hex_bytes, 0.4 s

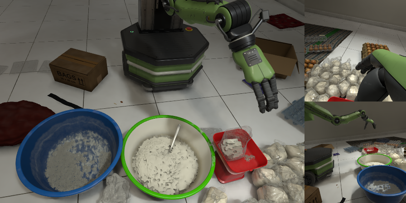R 325 355 422, 42 91 4, 14 -2 -99, 96, tips 15 -12 123, 21 106 124, 4 106 125, -13 107 122. Camera 794, 4 70 72, 100 -5 0

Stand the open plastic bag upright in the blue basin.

7BB7FF8A1800800800000800800800800800800800800800800800800
